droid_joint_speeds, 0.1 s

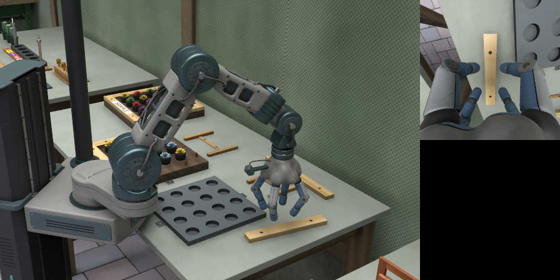R joints 31 -64 27 103 0 50 -49, 532 128 81, 0 0 -100, 13 99 0, 64, tips 0 -42 157, 41 0 157, 0 41 157, -42 0 157. Torso joints 575. Base. Camera 670 -1202 894, -22 88 -42, 97 25 1

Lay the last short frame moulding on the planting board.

[-0.03, 0.03, 0.26, 0.02, 0.00, -0.28, 0.00, 0.59, 0.000, 0.000, 0.000, 0.000, 0.000, 0.000, 0.000, 0.000, 0.000, 0.000, 0.000, 0.000, 0.000, 0.000, 0.000, 0.00]
